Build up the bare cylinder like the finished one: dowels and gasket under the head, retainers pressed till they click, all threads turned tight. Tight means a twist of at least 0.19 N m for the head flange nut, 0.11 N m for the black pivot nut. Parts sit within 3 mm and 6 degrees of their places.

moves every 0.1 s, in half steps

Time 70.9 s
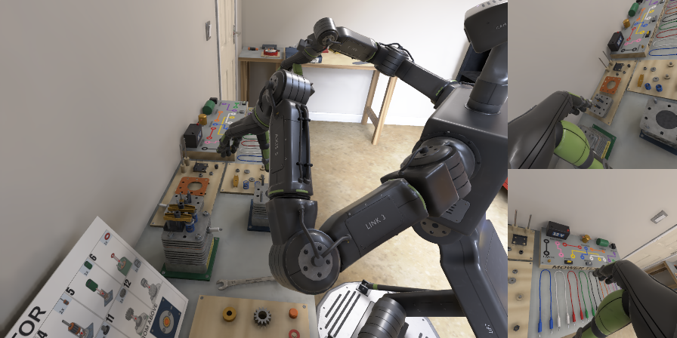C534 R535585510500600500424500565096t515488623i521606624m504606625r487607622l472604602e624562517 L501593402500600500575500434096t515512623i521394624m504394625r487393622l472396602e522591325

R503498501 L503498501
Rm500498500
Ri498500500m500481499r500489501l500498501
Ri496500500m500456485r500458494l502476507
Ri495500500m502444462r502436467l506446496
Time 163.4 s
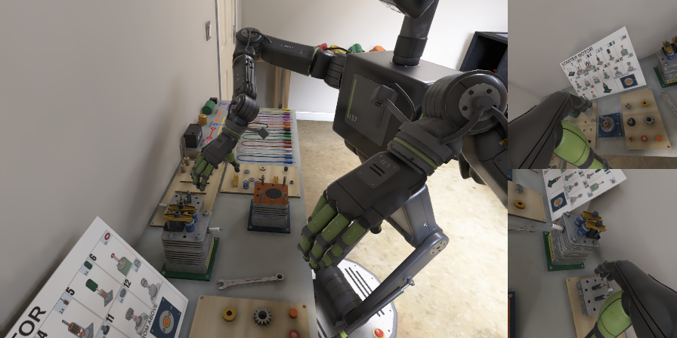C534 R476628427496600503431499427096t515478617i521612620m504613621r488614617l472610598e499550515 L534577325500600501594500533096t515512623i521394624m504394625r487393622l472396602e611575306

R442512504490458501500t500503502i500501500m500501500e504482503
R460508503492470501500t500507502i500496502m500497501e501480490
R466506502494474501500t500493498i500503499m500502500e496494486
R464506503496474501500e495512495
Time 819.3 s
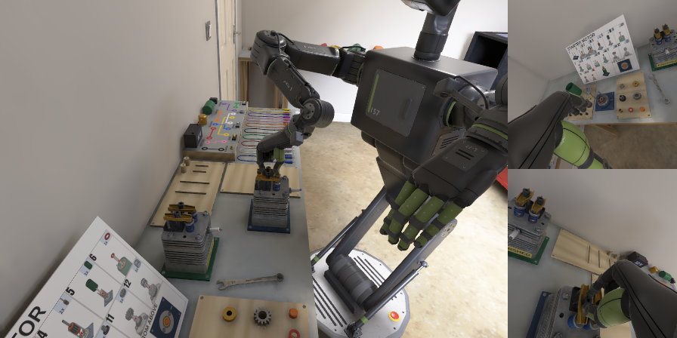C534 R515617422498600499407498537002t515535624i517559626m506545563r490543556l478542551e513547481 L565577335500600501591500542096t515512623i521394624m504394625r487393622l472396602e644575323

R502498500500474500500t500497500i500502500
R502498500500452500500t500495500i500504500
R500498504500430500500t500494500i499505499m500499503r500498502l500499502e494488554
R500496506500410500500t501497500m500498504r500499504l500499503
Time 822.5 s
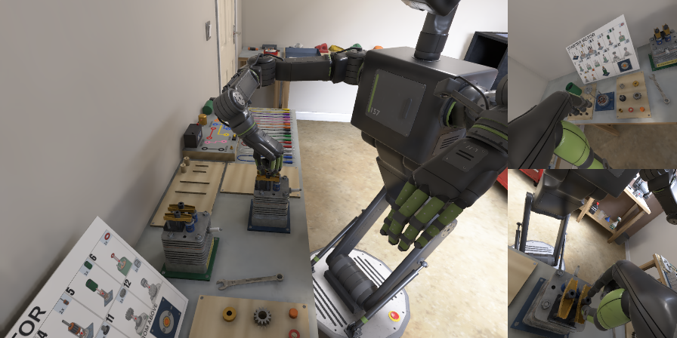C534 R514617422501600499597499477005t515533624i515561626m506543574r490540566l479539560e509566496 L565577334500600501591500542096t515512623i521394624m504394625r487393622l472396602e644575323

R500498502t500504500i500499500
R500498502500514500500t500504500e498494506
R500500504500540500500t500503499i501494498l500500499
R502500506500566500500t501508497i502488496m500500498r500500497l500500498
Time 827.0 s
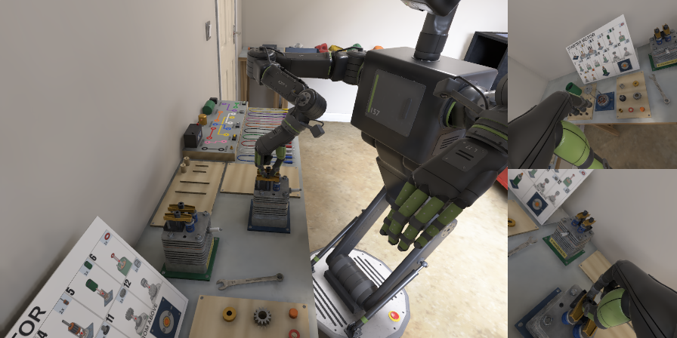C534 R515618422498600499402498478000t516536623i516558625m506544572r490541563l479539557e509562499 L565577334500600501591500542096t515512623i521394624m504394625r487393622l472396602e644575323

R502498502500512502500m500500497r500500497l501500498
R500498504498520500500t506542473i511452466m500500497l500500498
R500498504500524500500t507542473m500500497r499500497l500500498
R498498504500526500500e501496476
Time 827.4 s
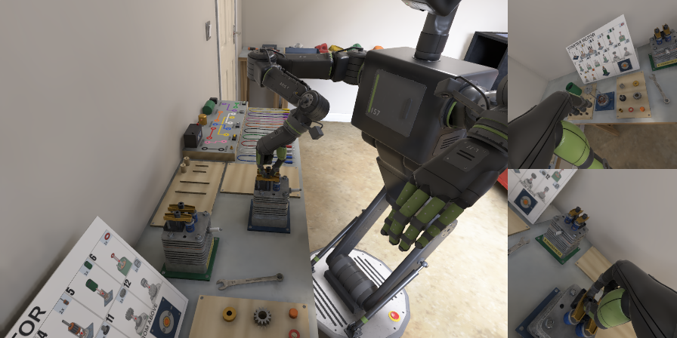C534 R515618422498600499401497490000t514538623i516560625m506544568r490541560l479540555e509563495 L565577334500600501591500542096t515512623i521394624m504394625r487393622l472396602e644575323

R500498506500526500500m500500497r500501497l500501498e503484472
R500498506500526500500e503476474
R500498506500526500500m500500497r500501498l500501498e505470472
R500496508500524500500e505474476
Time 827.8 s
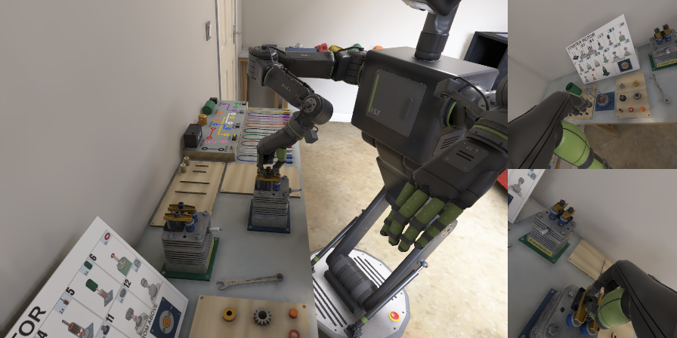C534 R515618422497600498400497510000t511538623i517559625m506544565r490541557l479541553e510558489 L565577334500600501591500542096t515512623i521394624m504394625r487393622l472396602e644575323

R500498508500516498500e504484486
Rt513541474m500501499r500501499l500501499
hold
hold
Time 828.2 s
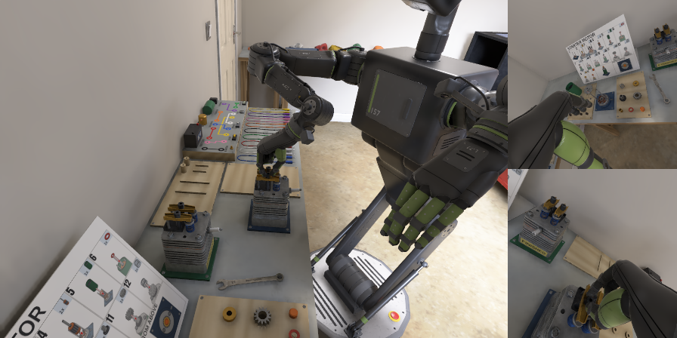C534 R515618422498600498401498517000t511538623i517559625m506545563r490542556l478542551e510556488 L565577334500600501591500542096t515512623i521394624m504394625r487393622l472396602e644575323

Rt510533482i506461477
R500498506t503512496i501485495e504484492
R500498504t500499500i500501500e504478492
Rt500498500i500504500e504480494
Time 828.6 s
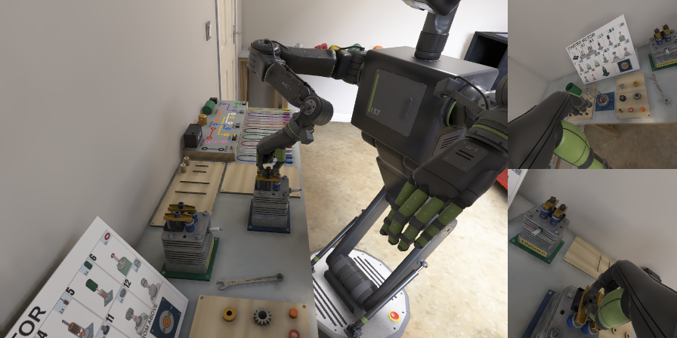C534 R515618421498600498401498517002t511536623i517559625m506545563r490542556l478542551e511553487 L565577334500600501591500542096t515512623i521394624m504394625r487393622l472396602e644575323

R502498506t500497499i500506500
Rt502494500i499506500m500500502r500499504l500499501
Rt503494501i498504500m500498507l501497504
Rt503496502i498500500m500498508r500498507l501498506
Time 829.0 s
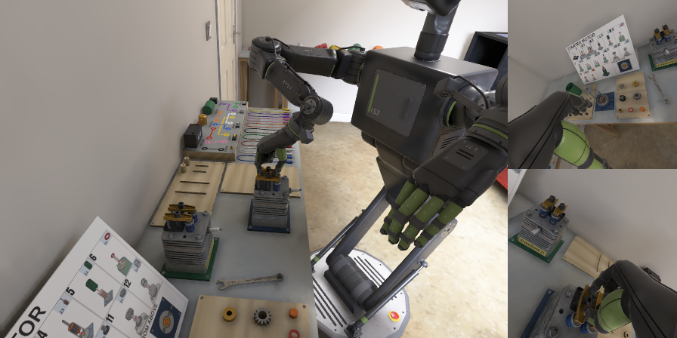C534 R515618422498600499401498517010t512530623i516566626m506544565r490541559l478541553e511552487 L565577335500600501591500542096t515512623i521394624m504394625r487393622l472396602e644575323

Rt502499501i499498500m500498505l500500504
Rm500499503r500499505l500500503
R502498502500496500500m500500502r500500502
R502498504500474502500t501500500m500500502r500500502l500500502
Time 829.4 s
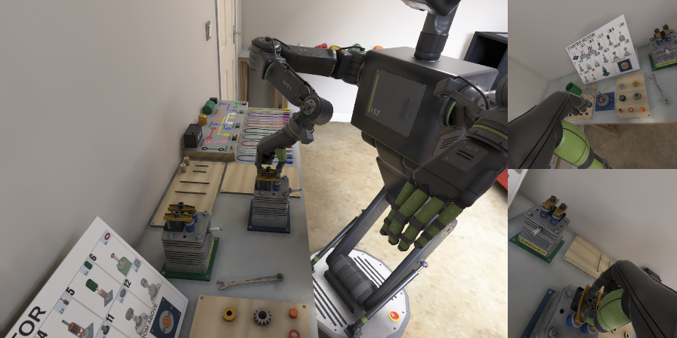C534 R515618422498600499401498515009t514529624i515565626m506542571r490540565l478540557e511552487 L565577334500600501591500542096t515512623i521394624m504394625r487393622l472396602e644575323

R500498504500454502500m500501502l500500502
R500498504500452500500
R500498504500462500500m500501502l501499501
R500498502500478500500
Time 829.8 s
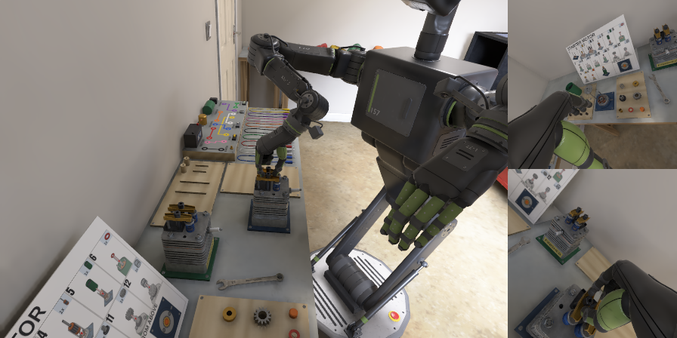C534 R515617422498600499401498483010t515529624i515564626m507543573r490540566l478540559e510551496 L565577335500600501591500542096t515512623i521394624m504394625r487393622l472396602e644575323

R502498502500492500500
hold
R500498502
Rt500504500i501494500
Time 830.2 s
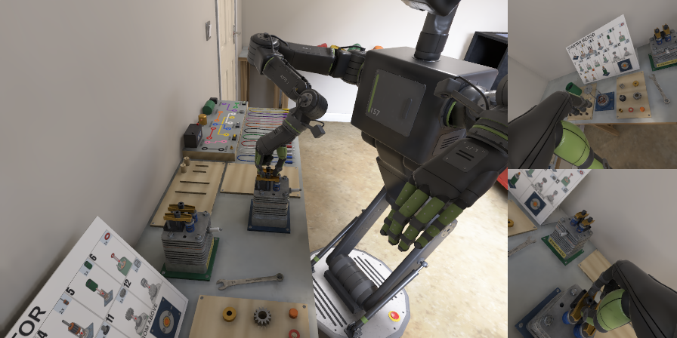C534 R515617422498600499402498480010t515529624i515564626m507543574r490540566l479539560e510551496 L565577334500600501591500542096t515512623i521394624m504394625r487393622l472396602e644575323

hold
Rt500504500i501494500
R502498502t500504500i500499499
Rt500504500
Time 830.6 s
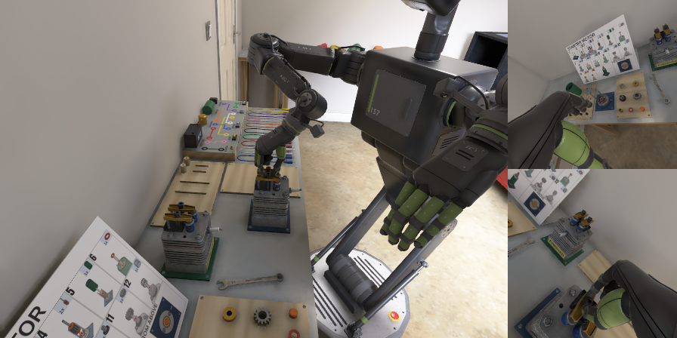C534 R515617422498600499402498480004t515534624i516561626m507544574r490540566l479539560e510551496 L565577334500600501591500542096t515512623i521394624m504394625r487393622l472396602e644575323

Rt500500499i500496499
Rt502518493i504477492m500500498r500500499l500500499
Rt505536481i508460478m500500497r500500497l500500497
Rt507547469i510452463m500500497
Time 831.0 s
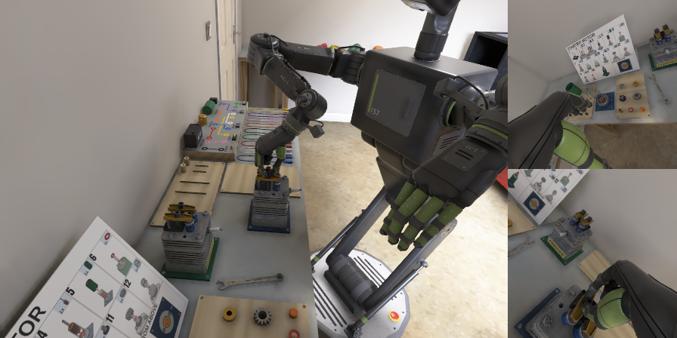C534 R515617422498600499402498480000t514536623i518557626m507544572r490540564l479539558e510551496 L565577334500600501591500542096t515512623i521394624m504394625r487393622l472396602e644575323

Rt508546469i507454464m500500497r500500497l501500497
R502498504500502500500i510453464m500500497r500500497l501501498
R500498506500510500500t511544471m500500497l501501498
R498498506500518500500m500500497r500500497l500500498
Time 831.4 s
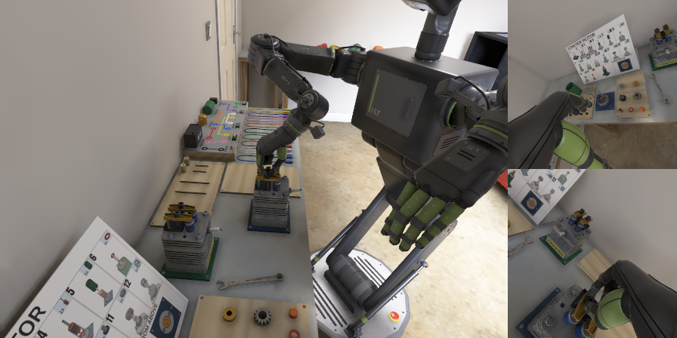C534 R515618422498600499401497485000t513538622i517560625m507544569r491540561l479540555e510551495 L566577334500600501591500542096t515512623i521394624m504394625r487393622l472396602e644575323

R498498506500524500500e501498478
R498498508500526500500m500500497r500500497l500500498
R498498510500526500500
R500498510500526500500m500500497r499501498l500501498
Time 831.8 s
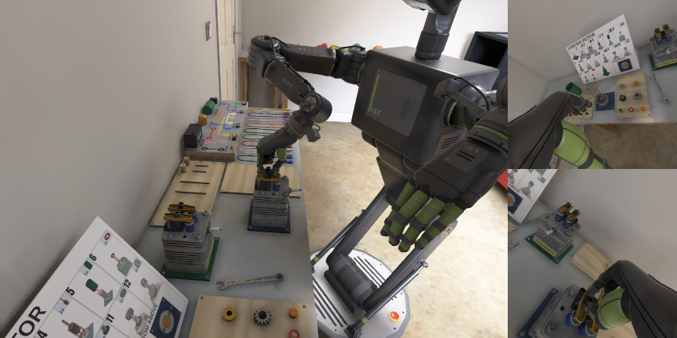C534 R515618422497600498400497503000t512538622i517560625m507544566r491540558l479540553e510552491 L565577334500600501591500542096t515512623i521394624m504394625r487393622l472396602e644575323

R500498512500526500500
R500498512502524500500
R500498512502516498500t512542472i511451464m500501498r500501499l500501499
hold
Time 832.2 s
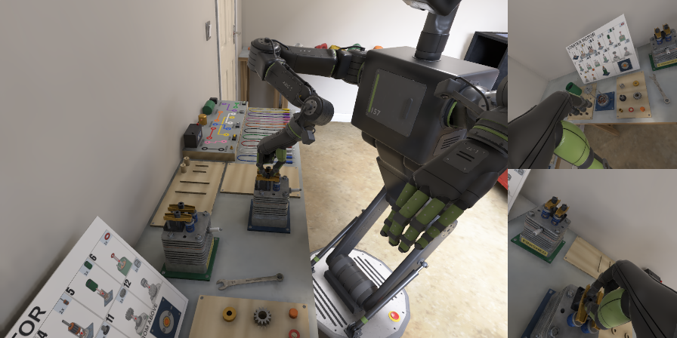C534 R515618422498600499401498516000t512538622i517560625m507544563r490541557l478541551e511553488 L565577334500600501591500542096t515512623i521394624m504394625r487393622l472396602e644575323

hold
R500498510t509534481i507460476r500501500
R500498506t503513496i502485495
R500498504t500499500i500501500m500500501r500499500
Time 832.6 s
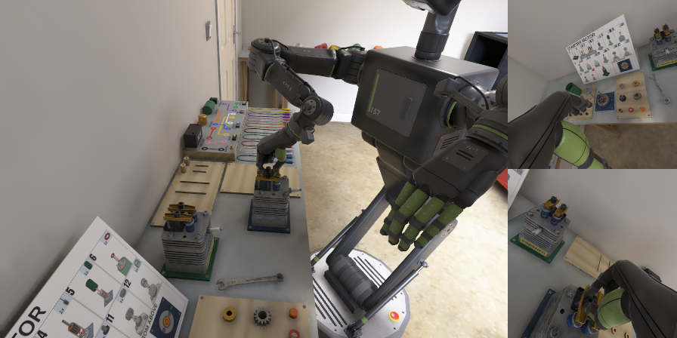C534 R515618422498600499401498516000t513537623i518559625m507545562r490542557l478541551e511553487 L565577334500600501591500542096t515512623i521394624m504394625r487393622l472396602e644575323

Rt500498500i500504500r500499500
Rt500497499i499505500
R500498502
hold
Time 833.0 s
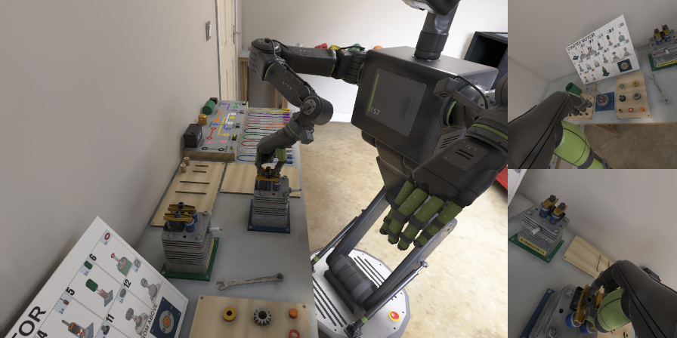C534 R515618422498600499401498516006t513534622i517564625m507545563r490541557l478541551e511553487 L565577335500600501591500542096t515512623i521394624m504394625r487393622l472396602e644575323

Rt500497501i499499500m500499503r500499502l500499502
Rt501497502i499499500m500499506r500501505l500499503
Rt502497502i499500500m500498507r500500506l501497504
Rt502498501m500498504r500500504l501499505
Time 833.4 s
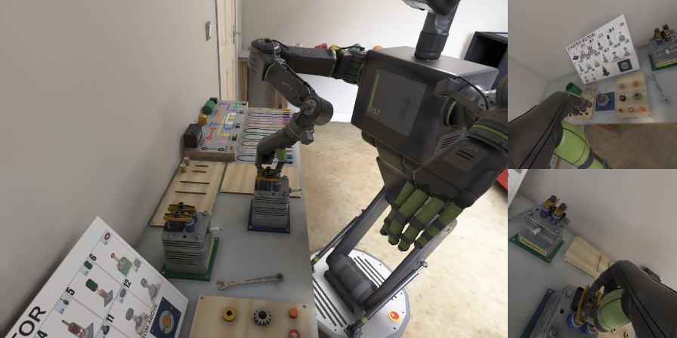C534 R515618422498600499401498516008t514530624i516564625m507543570r490541562l479539555e511553487 L565577334500600501591500542096t515512623i521394624m504394625r487393622l472396602e644575323

Rm500499504l500500503
Rr500500502l500500503
R502496504
Rm499501502r500500502l500500502
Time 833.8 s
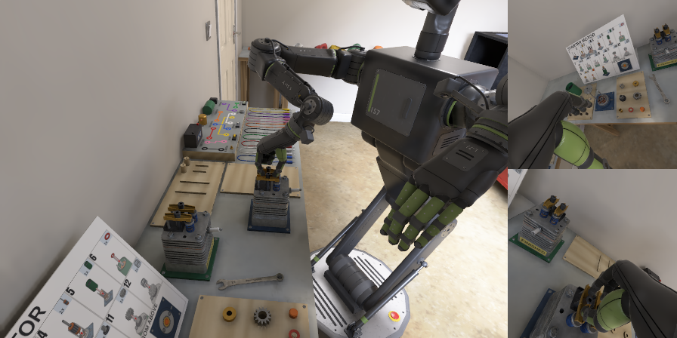C534 R515617422498600499401498516009t515530624i516564625m507542572r490540564l479539558e511553487 L565577334500600501591500542096t515512623i521394624m504394625r487393622l472396602e644575323

Rr500500502
hold
Rm500501501
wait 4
R500490502
R500478502e504474500
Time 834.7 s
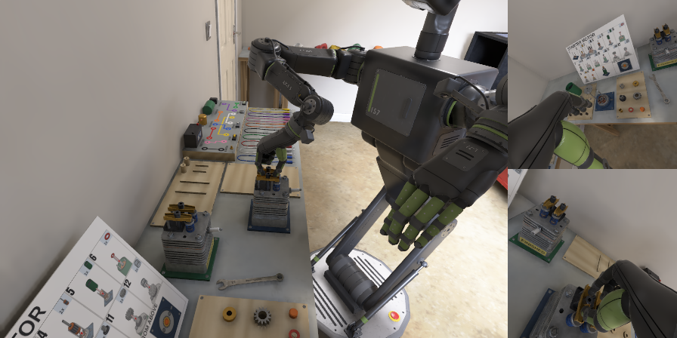C534 R515617422498600499401498516010t515530624i516565625m506544574r490540566l478539559e511553487 L565577334500600501591500542096t515512623i521394624m504394625r487393622l472396602e644575323

R500470508500496500500e506456508
R505468518500488500500e505456524
R505472530500478500500e501470544
R503482542500468500500e498484566
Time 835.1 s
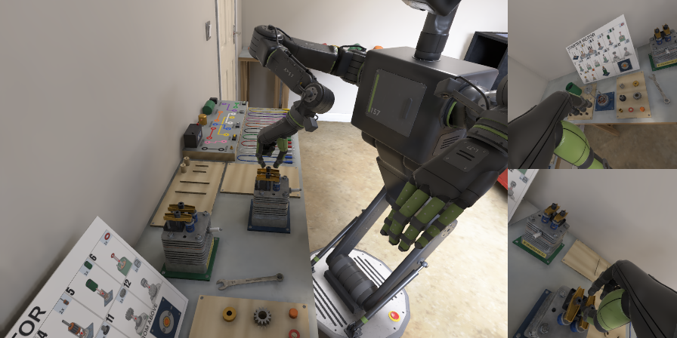C534 R515611425498600499400498507010t515530624i516565625m506544574r490540566l478539559e512544492 L565577334500600501591500542096t515512623i521394624m504394625r487393622l472396602e644575323

R503496540500470500500e498496560
R503510524500484500500
R502516508500494500500
hold
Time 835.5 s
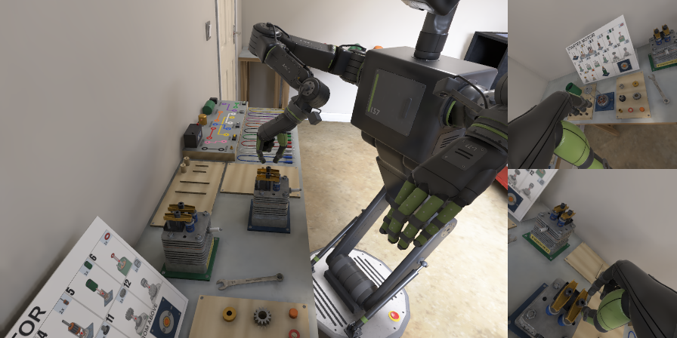C534 R516612430498600499400498493010t515530624i516565625m506544574r490540566l478539559e511545501 L565577335500600501591500542096t515512623i521394624m504394625r487393622l472396602e644575323

hold
hold
R500498504
R500502504
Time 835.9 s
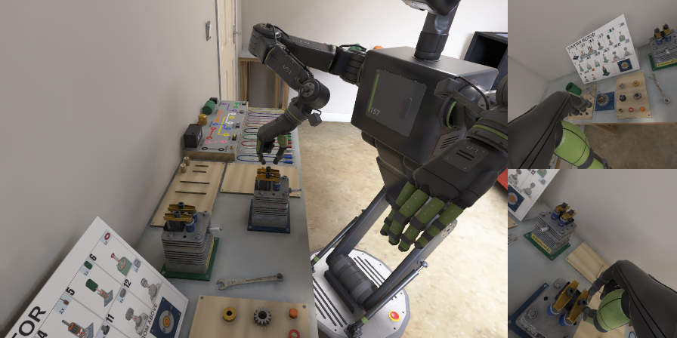C534 R516612430498600499400498493010t515530624i516565625m506544574r490540566l478539559e511545501 L565577334500600501591500542096t515512623i521394624m504394625r487393622l472396602e644575323

R500510502
R500516502
R500516502
R500514502
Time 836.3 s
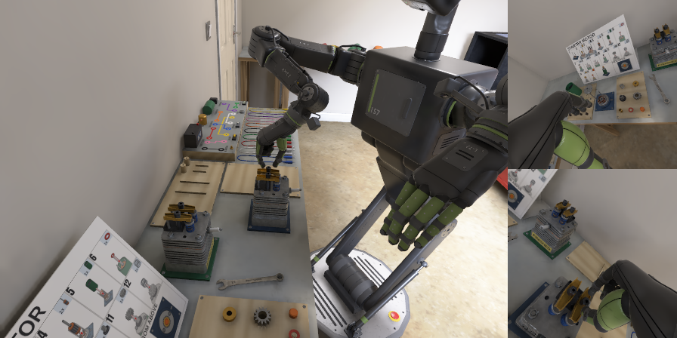C534 R515615430498600499400498493010t515530624i516565625m506544574r490540566l478539559e511547500 L565577334500600501591500542096t515512623i521394624m504394625r487393622l472396602e644575323

R502512504
R502508504
hold
hold
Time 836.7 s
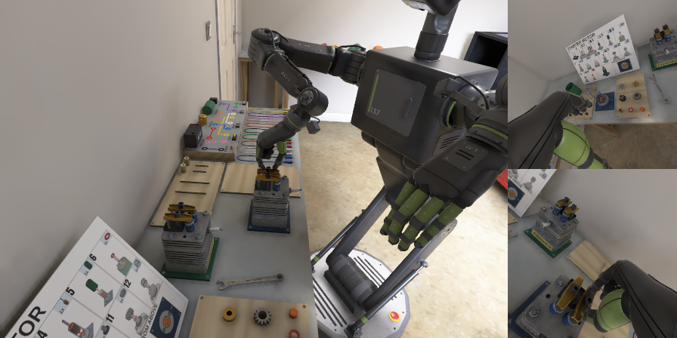C534 R515618430498600499400498493010t515530624i516565625m506544574r490540566l478539559e510548500 L565577334500600501591500542096t515512623i521394624m504394625r487393622l472396602e644575323

hold
Rt501504500i500495500
hold
Rt500504500i500495500
Rt500504500i500499500
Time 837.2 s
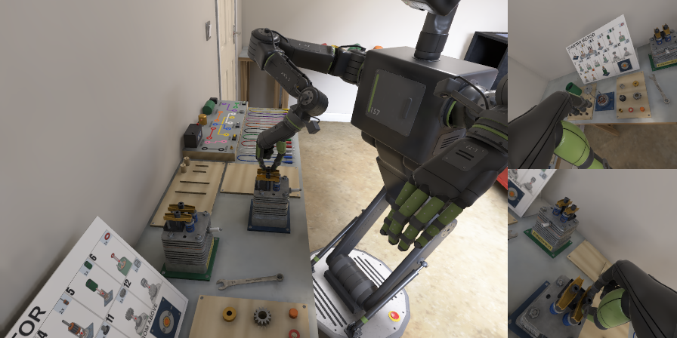C534 R515618430498600499400498493004t515534624i516561626m506544574r490540566l478539559e510548500 L565577334500600501591500542096t515512623i521394624m504394625r487393622l472396602e644575323

R502498502t500504500
Rt500499500i500498499
Rt502518493i504478492m500500498r500500499l501500499
Rt505536481i508461478m500500497r500500497l501500497
Rt508547469i511452465m500500497
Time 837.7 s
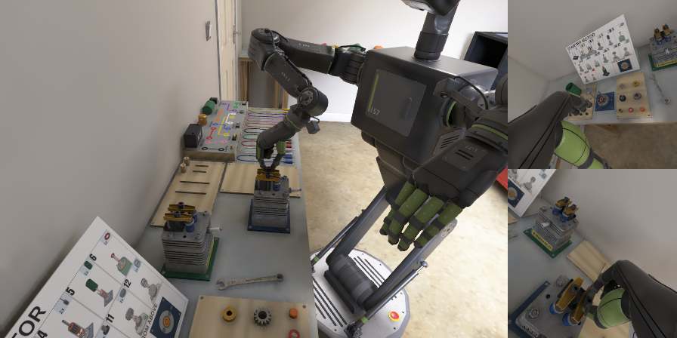C534 R515618430498600499400498493000t515536624i517559625m506544572r490540564l479539557e510548500 L565577334500600501591500542096t515512623i521394624m504394625r487393622l472396602e644575323

R502498502500502500500m500500497r500500497
R502498502500510500500m500500497r500500497l500500498
R500498504498520500500m500500497l500500498
R498498506498524500500t508543471m500500497r500500497l500501498
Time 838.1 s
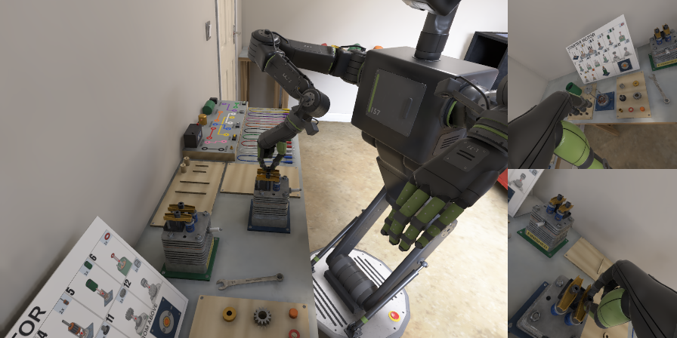C534 R516618430498600498400498503000t514539623i516560625m506544569r491540561l479539555e510549498 L565577334500600501591500542096t515512623i521394624m504394625r487393622l472396602e644575323

R498498506500524500500i512451465m500500497r500500497l501501498
R500498508502524500500e501498478
R500496510500524500500t510543471i511452465m500500497r499501498l500501498e503494480
R500496510500524500500
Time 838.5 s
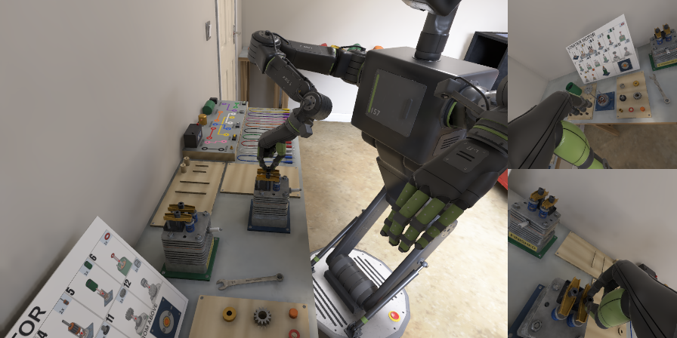C534 R516618430497600498402498520000t512539623i517560625m506544565r490541558l479541553e511549493 L565577334500600501591500542096t515512623i521394624m504394625r487393622l472396602e644575323

R500496512500522500500e503490484
R502496512502516500500t512543471m500501498r500501499l500501499
hold
hold
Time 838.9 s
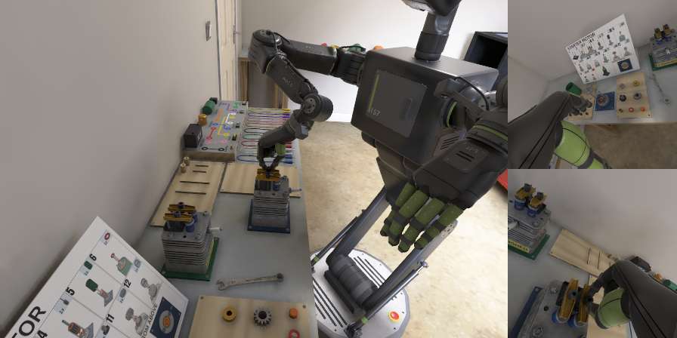C534 R516618430497600499404498528000t511539622i517560625m506545563r490542557l478542552e511548490 L565577334500600501591500542096t515512623i521394624m504394625r487393622l472396602e644575323

R500496510t510535481i506461477r500501499
R500498506t503513496i501485495r499500500
Rt500499500i500501500m500500501r500499500
R500498504500500498500t500498499i499504500r500499501
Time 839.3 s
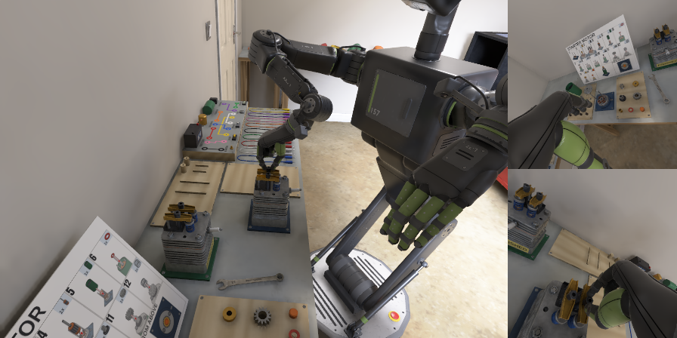C534 R515618430497600499404498528002t511536623i517561625m506545564r490541557l478542551e511548490 L565577335500600501591500542096t515512623i521394624m504394625r487393622l472396602e644575323

Rt500497499i500505500
hold
Ri500501500
Rt501497501i500498500m500499502r500500502l500499501
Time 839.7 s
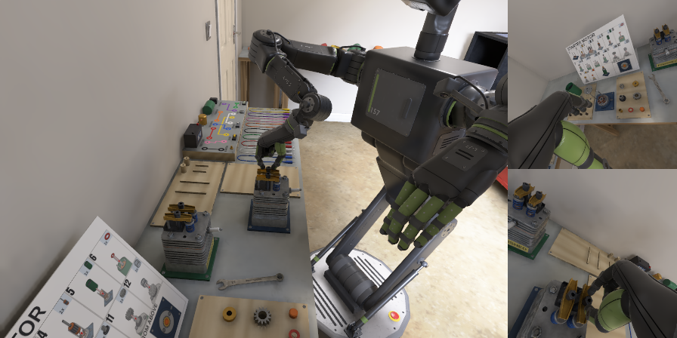C534 R515618430498600499404498529006t511534622i517564625m506545564r490541557l478542551e511548491 L565577335500600501591500542096t515512623i521394624m504394625r487393622l472396602e644575323

R502498502t502496501i499499500m500499505l501497503
Rt503496501m500499507r500501504l500499503
Rt503498501i499501500m500498505r500499504l501499505
Rt502499501i499501500m500499504r500500503l500499504
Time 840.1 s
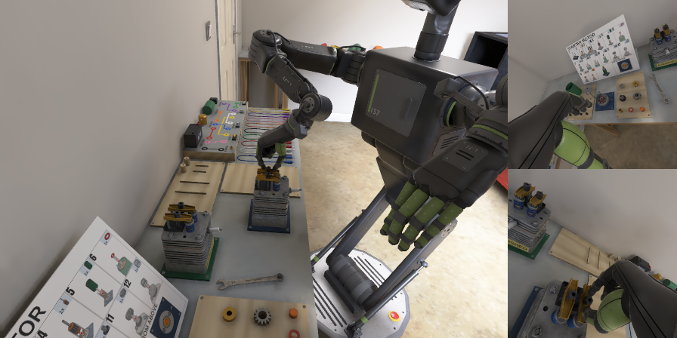C534 R516618430498600499404498528009t514530624i516564625m506543571r490541562l479540556e511548490 L565577334500600501591500542096t515512623i521394624m504394625r487393622l472396602e644575323

Rm500500502r500500502l500499504
Rm500500502r500500502l500500502
Rm500501502r500500502l501500502
R500490502r500500502
R500482502r500500502
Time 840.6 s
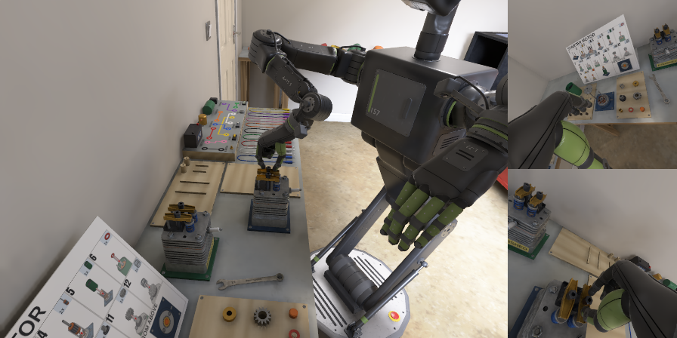C534 R515617430498600499404498528010t514530624i515565625m507543574r490541565l479539559e511547490 L565577334500600501591500542096t515512623i521394624m504394625r487393622l472396602e644575323

R502480504e504478502
R502482504e506476498
R502488502e504484498
hold
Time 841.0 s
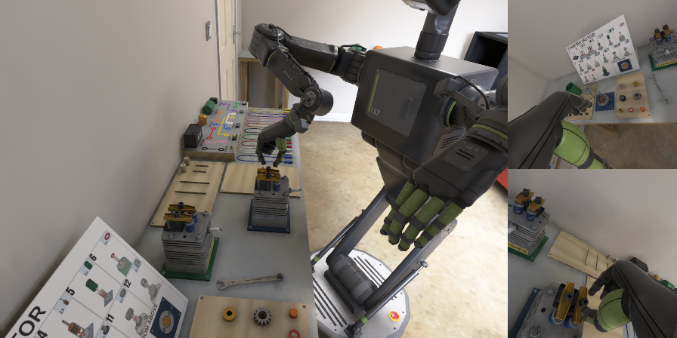C534 R516614430498600499404498528010t514529624i515565625m506544574r490541566l479539560e512543491 L565577334500600501591500542096t515512623i521394624m504394625r487393622l472396602e644575323

hold
R500498504
hold
Rt500495501i499506501
Rt500483502i499519502
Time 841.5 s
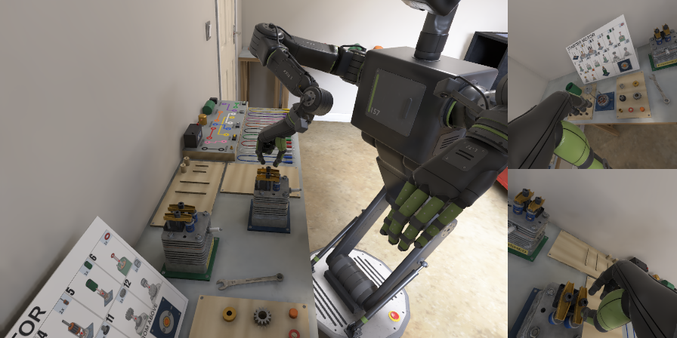C534 R515614430498600499404498528014t514527625i515568626m506544574r490541566l479539560e512543491 L565577334500600501591500542096t515512623i521394624m504394625r487393622l472396602e644575323

Rt500469501i499532500
Rt501465498i501534497
Rt501474497
hold
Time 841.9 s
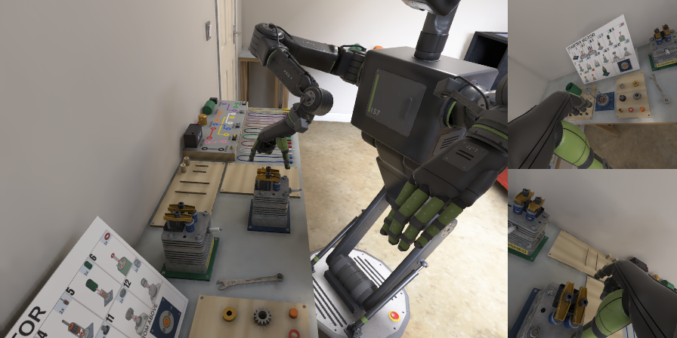C534 R515614430498600499404498528068t515491624i515604624m506544574r490541566l479539560e512543491 L565577334500600501591500542096t515512623i521394624m504394625r487393622l472396602e644575323

hold
hold
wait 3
R500494506496492500500t500508501i500493502
R496490510492484502500t500515501i500482497
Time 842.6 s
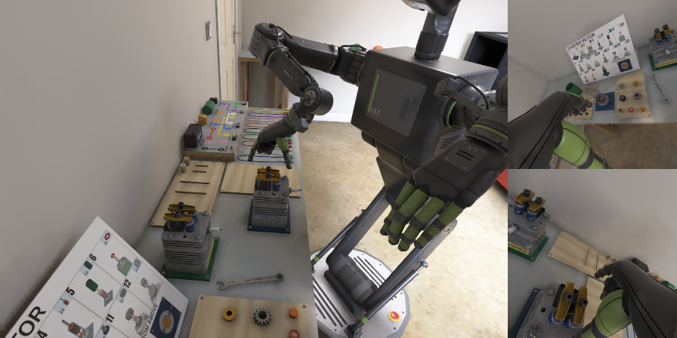C534 R515613430498600498403499526069t515490624i516604624m506544574r490541566l479539560e512543492 L565577334500600501591500542096t515512623i521394624m504394625r487393622l472396602e644575323

R493496518484472503500t500515499
R491506526478458503500t500512494i500486490
R489516530472448503500t500511486i501488485
R489524528472448503500t500511485i501489488
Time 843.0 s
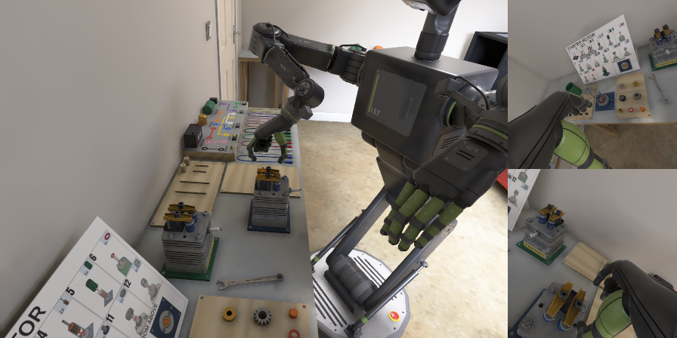C534 R513614434499598483400498497039t516509618i516581615m506544574r490541566l479539560e512546512 L565577334500600501591500542096t515512623i521394624m504394625r487393622l472396602e644575323

R493544520480462501500t501511488i501490493e513544590
R496560510490480500500t501512494i501491498e505544536
R498556504t501513498i500495500e498538508
R500540500498500500500t501510499i500495500e496526498
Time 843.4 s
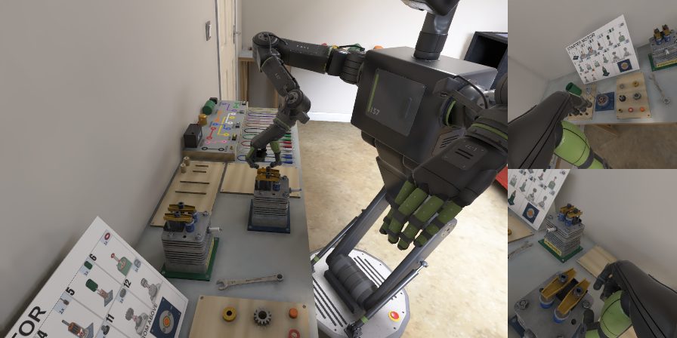C534 R512625436502596474402497479018t517523607i517569608m506544574r490541566l479539560e513556524 L565577335500600501591500542096t515512623i521394624m504394625r487393622l472396602e644575323

R502520502t500504500i500499500
Rt500498499i501494498m500500499r500500499l500500499
Rt500498500i500497500m500500501r500499500l499500500
Rt500501500m500500501l499500500
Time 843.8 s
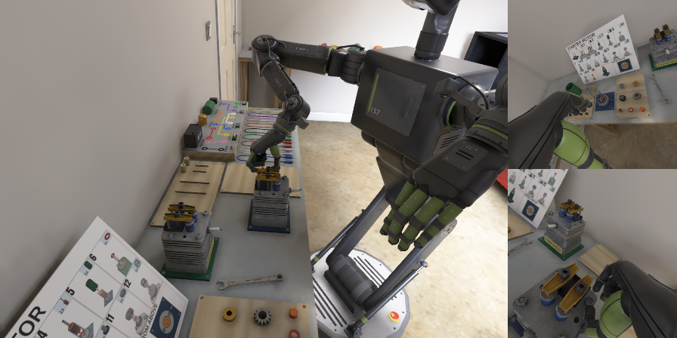C534 R512628436502596473402497479013t517526606i518565607m506544574r490540565l479539559e513557524 L565577334500600501591500542096t515512623i521394624m504394625r487393622l472396602e644575323

Rt500502500i500499500m500500501r500500501l500500501
Rt501509497i502490496m500500498r500501498l501500498
Rt501503499i501496499m500500499r500501500l501500500
Rt500500501i499502501m499500500
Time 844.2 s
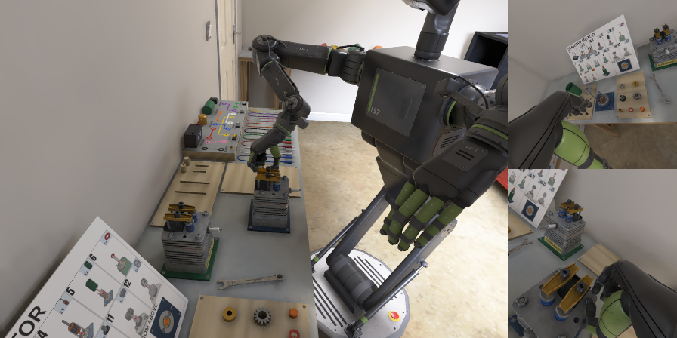C534 R512628436502596473402497479004t518532605i519559605m507544573r490541565l479539559e513557524 L565577334500600501591500542096t515512623i521394624m504394625r487393622l472396602e644575323

Ri499506502m500500501r500500501
Rt500498501m500500501
Rt500499500
hold
R500500502
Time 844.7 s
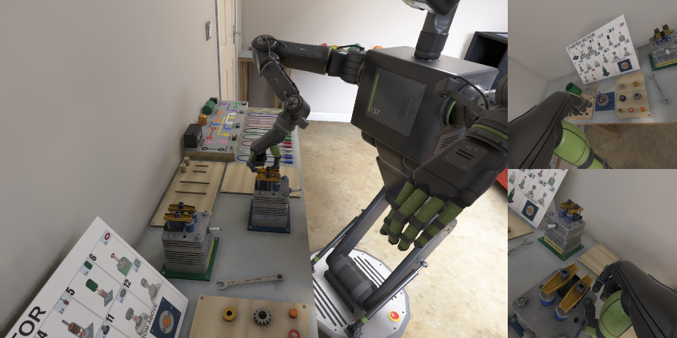C534 R512628436502596473402497479010t517529606i518565607m506544574r490541566l479539560e513557524 L565577334500600501591500542096t515512623i521394624m504394625r487393622l472396602e644575323

R500506500
R500512500
R502514502500498502500
R500512502
